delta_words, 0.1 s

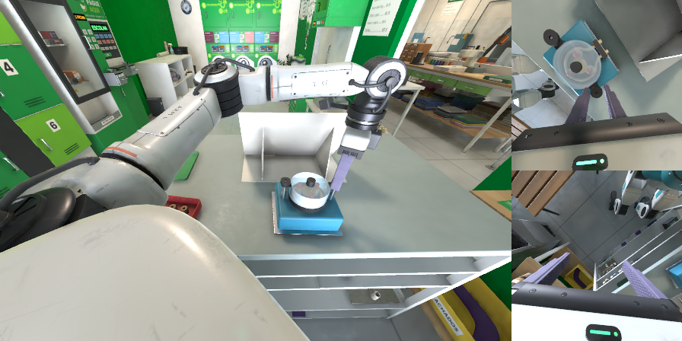R 466 186 -114, 0 100 0, -67 0 74, 128. L 228 321 353, 0 100 0, 51 0 86, 36. Base. Head 48 39. Camera 1324, 0 63 78, 100 0 0

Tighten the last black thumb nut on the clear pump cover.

L right 0 ccw 7 close 18 B500500500
